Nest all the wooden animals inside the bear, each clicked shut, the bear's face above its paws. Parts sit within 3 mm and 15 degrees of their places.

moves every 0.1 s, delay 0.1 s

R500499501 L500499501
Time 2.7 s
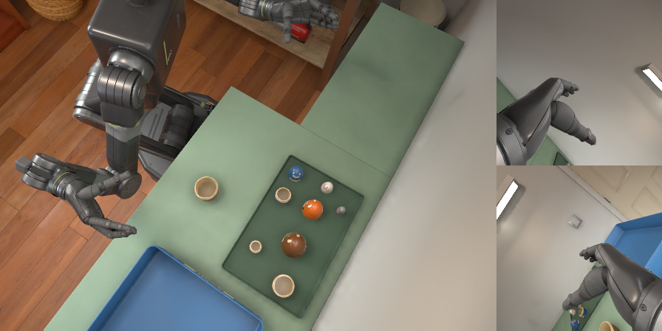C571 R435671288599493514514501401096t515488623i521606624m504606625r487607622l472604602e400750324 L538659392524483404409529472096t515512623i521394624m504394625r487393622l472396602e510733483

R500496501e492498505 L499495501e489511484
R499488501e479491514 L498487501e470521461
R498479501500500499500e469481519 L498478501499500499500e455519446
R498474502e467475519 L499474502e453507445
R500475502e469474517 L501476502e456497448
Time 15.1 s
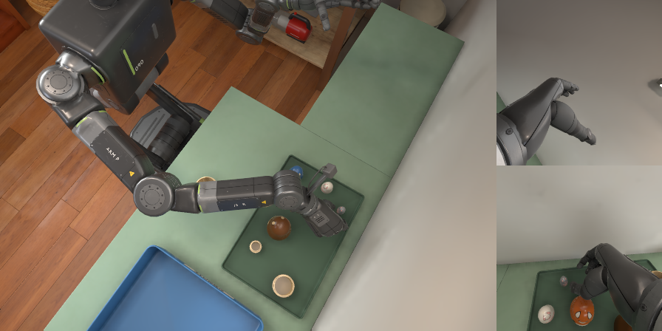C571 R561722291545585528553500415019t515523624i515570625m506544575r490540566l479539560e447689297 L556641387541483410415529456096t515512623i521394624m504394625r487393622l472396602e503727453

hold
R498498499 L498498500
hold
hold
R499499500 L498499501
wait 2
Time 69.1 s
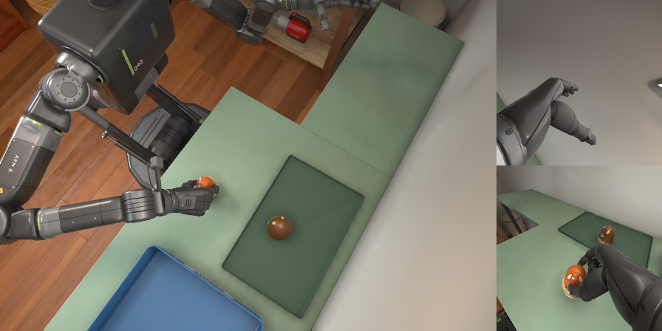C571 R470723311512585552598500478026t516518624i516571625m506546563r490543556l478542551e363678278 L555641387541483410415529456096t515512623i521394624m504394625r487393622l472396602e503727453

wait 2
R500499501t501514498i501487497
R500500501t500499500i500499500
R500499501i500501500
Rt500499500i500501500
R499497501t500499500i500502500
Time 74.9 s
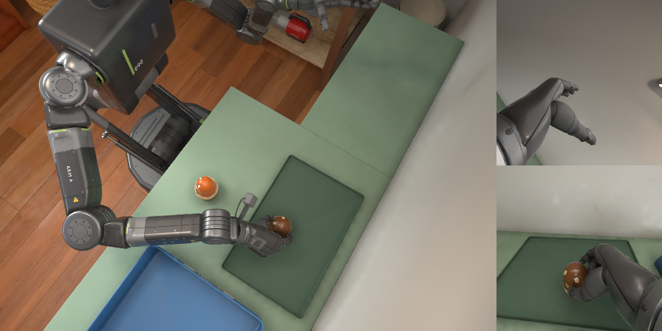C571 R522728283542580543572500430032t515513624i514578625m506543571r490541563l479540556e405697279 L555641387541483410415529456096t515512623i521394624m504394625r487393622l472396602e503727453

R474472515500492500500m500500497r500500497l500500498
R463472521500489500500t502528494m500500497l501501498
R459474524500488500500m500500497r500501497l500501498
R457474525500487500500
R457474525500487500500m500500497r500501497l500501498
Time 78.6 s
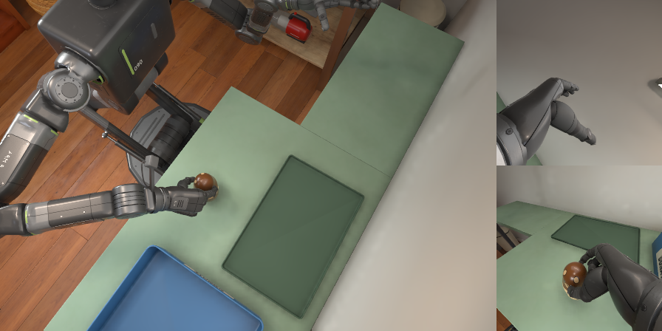C571 R469720311523580556593500462033t516514624i516578625m506545563r490543556l478542551e359673280 L555641387541483410415529456096t515512623i521394624m504394625r487393622l472396602e503727453

R500508501
hold
hold
R500501502
R500496502
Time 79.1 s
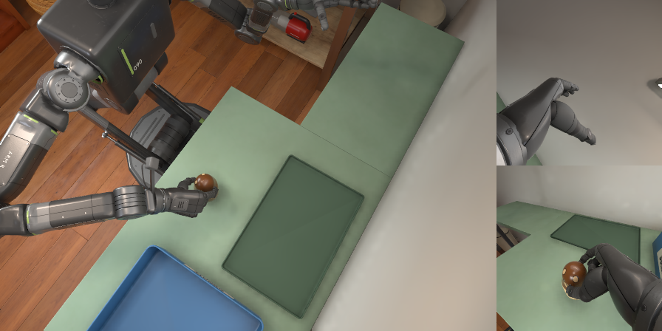C571 R469720310524580556592499462033t518514624i516578625m506545563r490543556l478542551e359673280 L555641387540483410415529456096t515512623i521394624m504394625r487393622l472396602e503727453

R500492502
R500489501
R500490501
hold
hold
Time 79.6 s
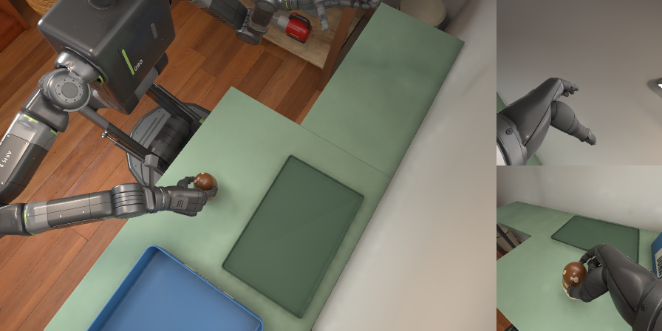C571 R469717311523580556592500462033t516514624i515578625m506545563r490543556l478542551e358672280 L555641387541483410415529456096t515512623i521394624m504394625r487393622l472396602e503727453

hold
hold
hold
R501499501
hold
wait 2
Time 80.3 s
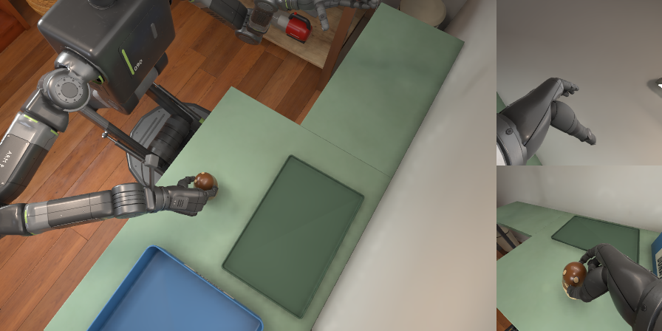C571 R470717311523580556592500462033t516514624i515578625m506545563r490543556l478542551e359673279 L555641387541483410415529456096t515512623i521394624m504394625r487393622l472396602e503727453

Rt500527494
R500499501
R500502501
R500505501
R500506500
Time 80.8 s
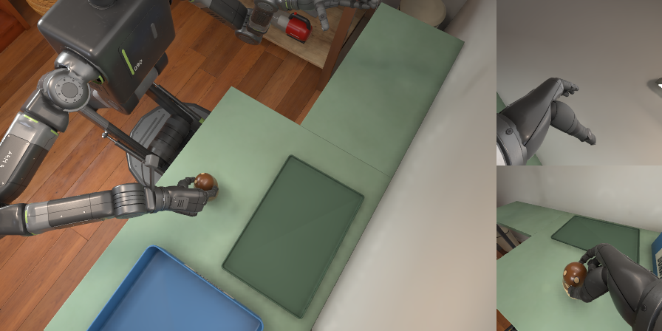C571 R470718311523580556592500462033t514514624i515578625m506545563r490543556l478542551e359673279 L555641387541483410415529456096t515512623i521394624m504394625r487393622l472396602e503727453

R499504500
Rt503527495
hold
R500500502
hold
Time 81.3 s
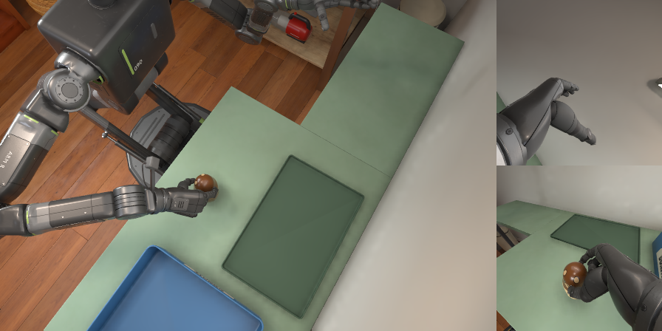C571 R469720310523580556592500462033t515514624i516578625m506545563r490543556l478542551e359673280 L555641387541483410415529456096t515512623i521394624m504394625r487393622l472396602e503727453

Rt502525495i502476495
R500500501t501511499i501489499
Rt499500500i500501500
Rt499499500
Rt499499500i500501500
R500498501t500498500i500501500
R500496501t500496500i500503500
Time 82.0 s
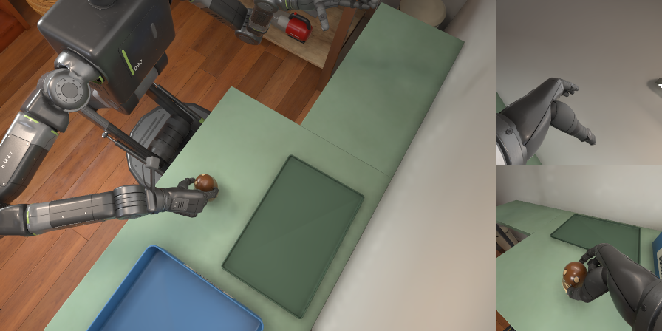C571 R469720310523580556592500462036t515512624i515581625m506545563r490543556l478542551e359673279 L555641387541483410415529456096t515512623i521394624m504394625r487393622l472396602e503727453

R500490500t500491500i500510500m500499505r500498504l500499502
R500482499t500488500i500514500m500500506r500499504l501498505
R499473494t500488500i500512500m500500506r500498507l500499504
R498467488t500493500m500500506r500500504
R498466477m500499505r500501503l500500502
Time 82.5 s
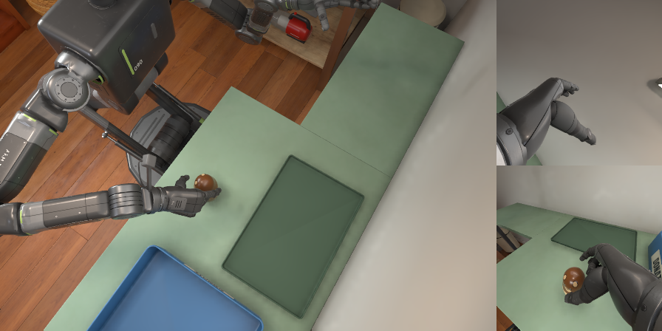C571 R469712309523580555592500462058t515498625i515596626m506545569r490541562l478540556e358671280 L555641387541483410415529456096t515512623i521394624m504394625r487393622l472396602e503727453

R499469467r500500502
R500472460r500500502l500500502
R500473458m500500501l500500502
R500478465r500500501
R500483475r500499501
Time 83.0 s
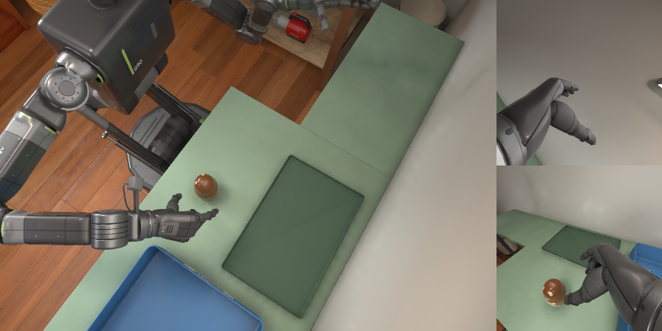C571 R468697290523580556592500462059t515496625i515597626m506544574r490541565l478540558e357669280 L555641387541483410415529456096t515512623i521394624m504394625r487393622l472396602e503727453

R500491487
R500495495r500499501l501499501
hold
hold
hold
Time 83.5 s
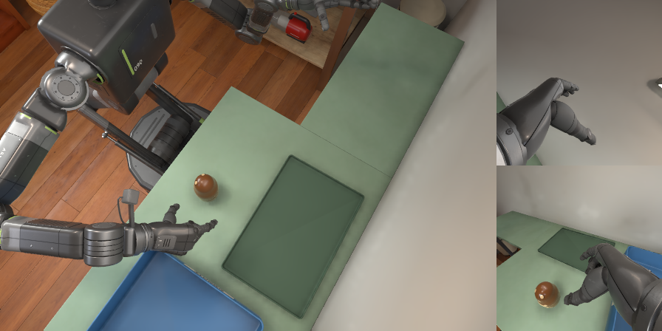C571 R468694285523580556593500462059t515496625i515597626m506544574r490540566l479539560e359670279 L555641387541483410415529456096t515512623i521394624m504394625r487393622l472396602e503727453

hold
hold
hold
hold
hold
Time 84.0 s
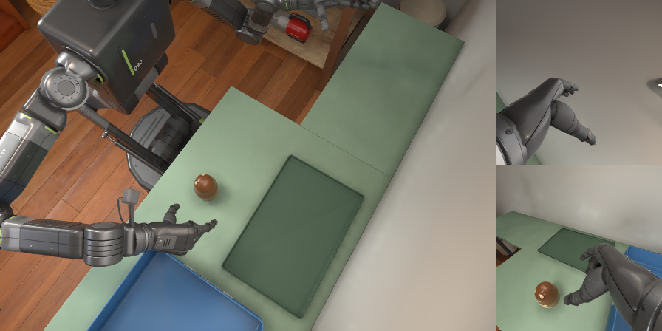C571 R468694285523580556592500462059t515496625i515597626m506544574r490540566l479539560e359670279 L555641387541483410415529456096t515512623i521394624m504394625r487393622l472396602e503727453

done
